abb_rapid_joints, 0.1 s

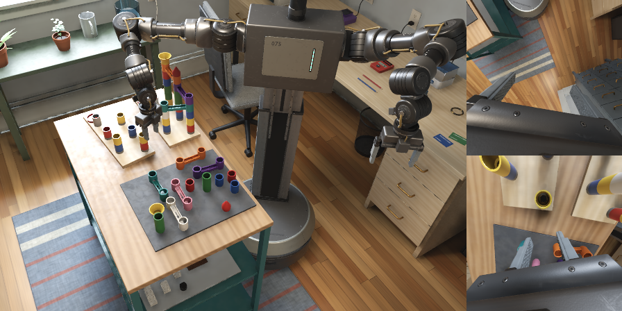R joints 80 94 -100 125 -73 -11 56, 252 -537 164, 0 0 -100, -89 46 0, 48. L joints 129 32 -128 91 -75 32 142, 538 329 419, 1 0 -100, 0 100 0, 110. Torso joints 858. Base. Camera 1524 -93 1368, -70 -6 -71, -11 99 3
T_ROB_R: MoveAbsJ [79.9,94.0,-100.4,124.5,-73.1,-10.7,56.2], vmax, fine, tool0;
T_ROB_R: g_MoveTo 47.9;
T_ROB_L: MoveAbsJ [129.4,32.4,-128.5,91.2,-74.9,32.1,141.7], vmax, fine, tool0;
T_ROB_L: g_MoveTo 110.0;
Set_torso [857.9];
Set_base [0.0,0.0,0.0];

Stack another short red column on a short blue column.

T_ROB_R: MoveAbsJ [79.4,84.9,-98.8,126.3,-75.2,-11.4,62.2], vmax, fine, tool0;
T_ROB_L: MoveAbsJ [129.5,32.5,-128.4,91.4,-74.9,32.1,141.7], vmax, fine, tool0;
Set_base [0.2,0.0,0.0];
